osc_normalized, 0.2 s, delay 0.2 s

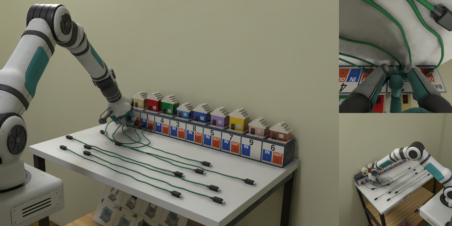R 754 254 25, 53 1 -85, 68 59 43, 20, tips 0 14 125, -13 9 109, 11 11 149, 15 -19 82, 0 1 140. Base. Camera -357 -831 504, 76 60 -27, 62 -78 2

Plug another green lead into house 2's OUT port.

[0.003, -0.011, -0.002, 0.000, 0.000, 0.000, 0.73, 0.000, 0.000, 0.000, 0.000, 0.000, 0.000, 0.000, 0.000, 0.000, 0.000, 0.000, 0.000, -0.030, -0.031, 0.032, 0.000, 0.000, 0.000]
